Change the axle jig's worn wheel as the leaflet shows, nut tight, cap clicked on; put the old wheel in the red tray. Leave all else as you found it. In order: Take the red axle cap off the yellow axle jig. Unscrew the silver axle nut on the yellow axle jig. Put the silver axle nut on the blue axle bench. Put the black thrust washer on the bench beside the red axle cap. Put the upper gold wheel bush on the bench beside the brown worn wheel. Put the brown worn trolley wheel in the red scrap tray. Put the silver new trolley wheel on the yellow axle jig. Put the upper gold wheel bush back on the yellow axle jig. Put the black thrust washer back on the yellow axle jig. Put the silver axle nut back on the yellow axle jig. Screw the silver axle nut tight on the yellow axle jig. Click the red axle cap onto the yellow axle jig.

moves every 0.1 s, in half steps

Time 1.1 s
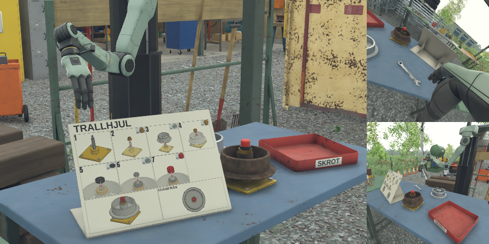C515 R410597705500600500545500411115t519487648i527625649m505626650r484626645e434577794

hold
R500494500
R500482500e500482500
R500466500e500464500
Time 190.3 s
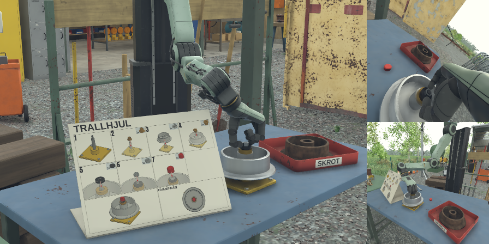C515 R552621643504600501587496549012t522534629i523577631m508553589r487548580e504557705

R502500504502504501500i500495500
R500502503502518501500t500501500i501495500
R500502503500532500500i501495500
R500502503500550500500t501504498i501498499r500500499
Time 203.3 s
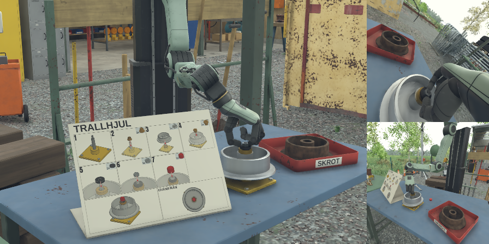C515 R551621642504600499599496488009t522534630i525573630m508553583r487548574e498567724

R504502505500538500500m500500496r500501497
R504502505500536500500m500500496r500501497
R504502505500538500500m500500497r500501497
R504502505498538499500m500501497r500501497
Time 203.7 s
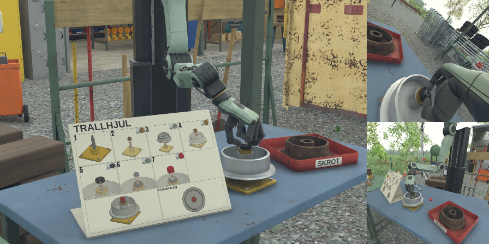C515 R550621642503600499592497461009t518535630i525573631m508553578r487550570e497570732

R504502505498538499500t507525486
R504502505500538500500m500501498r500501498
R505502504500538500500r500502499
R504502505498540499500t510524486
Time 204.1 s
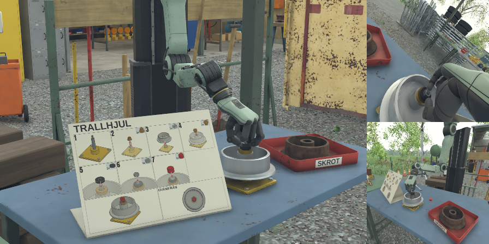C515 R550621642502600498578497438009t516535630i525573631m508554576r487552568e496571739

R504502505498540499500t511524486i503479487
R505502504498538499500
R503502502500538497500t512524486
R504502505500540497500
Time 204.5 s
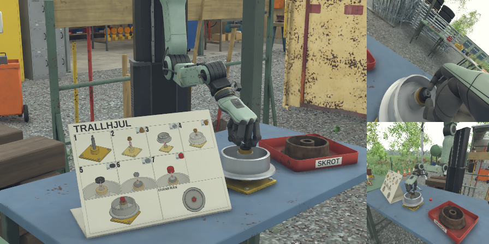C515 R549621642502600497558497419009t515536630i524572630m508554576r487552568e496572745

R505502506500540500500t513524486i504479488
R510502507500538500500t513524486
R511502508500538500500t509523487
R513502510498538499500
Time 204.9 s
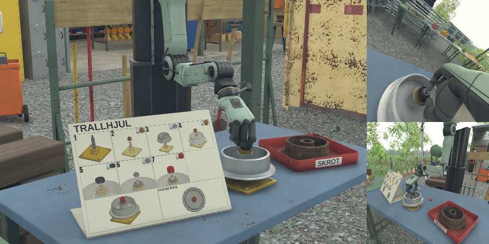C515 R548621642501600497533497406006t514537629i525571630m508554576r487552568e496573747

R516502509497538500500i503481488
R514500508499538502500
R514500508500536500500
R514500508500536500500
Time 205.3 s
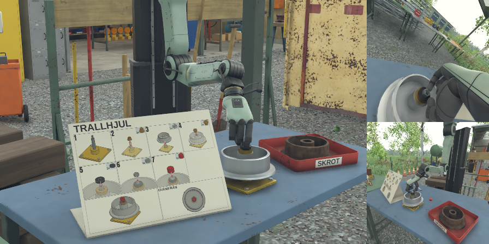C515 R548621643500600497505497400003t510539628i526569629m508554576r487552568e497573748

R514498508500538500500
R514498508499536502500
R515498506499528502500
R515498506500522500500
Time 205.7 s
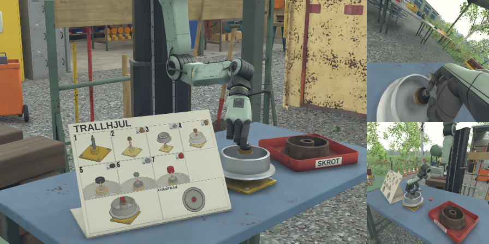C515 R548621643499600497482497402001t509541627i526569629m508554576r487552568e500572745

hold
hold
Rt512517490i502483490
Rt512514492i502487493m500499502r500499501
Rt511504498i500499498m500499506r500498505
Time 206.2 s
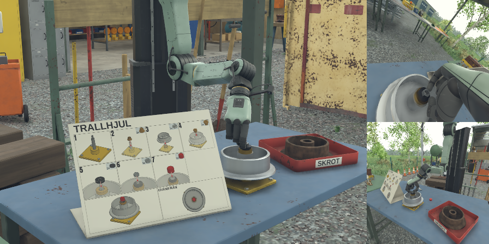C515 R548621643499600497478497402000t509542627i527569629m508554576r487552568e501572745

R516498505t511492501i497509501m500498512r500497510
R518498503t510489503i495513502m500499511r500499508
Rt511488503i497513502r500499506
Rt508494500i496509501r500499503
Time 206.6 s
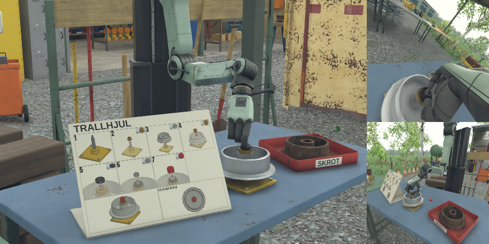C515 R551621644499600497479497402016t519532630i524581630m508552589r487549577e501572745

R500498497t504498499
R494484498t501501499i499499500r500500501
R496468499i500497500
R499454502
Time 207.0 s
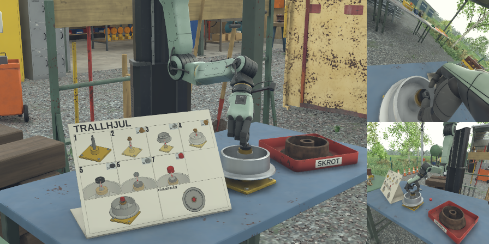C515 R550618644499600497479497402019t523530629i523584630m508552589r487548580e501572744

R503446502
R503454500i500499500
R501470498
R498484499
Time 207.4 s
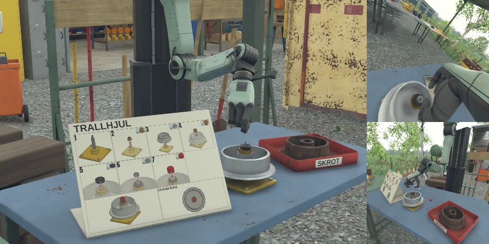C515 R550608644499600497478497402018t522530629i523582630m508552589r487549580e502571743

hold
hold
hold
R500518500500494500500t500503500i501497500
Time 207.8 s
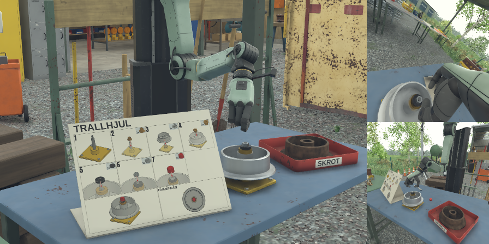C515 R550607644499600497478497402018t522530629i523582630m508552589r487549580e502571743

R500536500500488500500t500503499i501496499r500500499
R499548502500482500500t500501500i500499500r500499500
R500548500498482499500i500499500r500499500
R500542500498488499500t500505498i500494498m500500498r500500498
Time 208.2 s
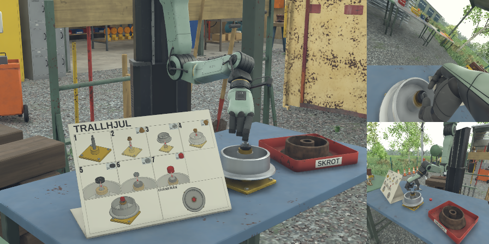C515 R550617644499600497490497401014t522532629i523579630m508552589r487548579e500572745

R500530500t499500500i500500501m500500501r500501500
R499518502t500500501i500502501
hold
Rr500500501
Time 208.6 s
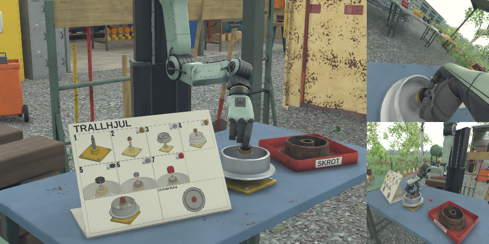C515 R550621644500600496492496400012t522534629i524579630m508552590r487549579e499572746

hold
Rt500501500i500498500
Rt500505500i500495500
hold
Ri501495500
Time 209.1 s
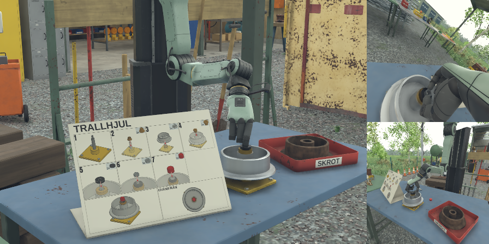C515 R550621644500600496492496400007t522538629i524575631m508552590r487549580e499572746

Rt500499500i501495500
Rt500496500i501495500
Rt501505497i501493497m500500498r500500498
R502502501500508500500t501515493i502486492m500499496r500500496
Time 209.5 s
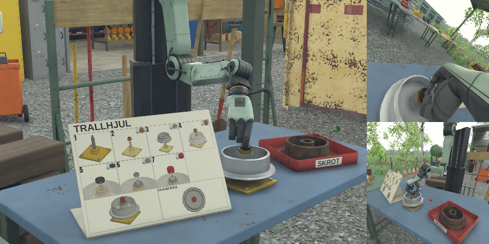C515 R550621643500600496491496400005t523538628i524572630m508552589r487549579e499572746

R502502501500518500500t502522489i504481487
R500500503500526500500i504481488m500500496r500500496
R500500503500532500500t503522489i504479487m500500496r500500497
R500500503502536501500m500500496r500500497
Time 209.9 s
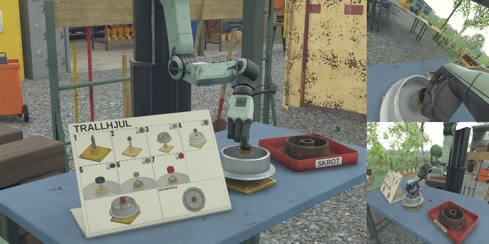C515 R550621644499600496470496405004t521539628i526572630m508552583r487549574e502572744

R500502503502536501500t504521489m500500496r500501497
R502502501500536500500m500500496r500501497
R502502501500536500500
R502502501502536501500m500501497r500501497
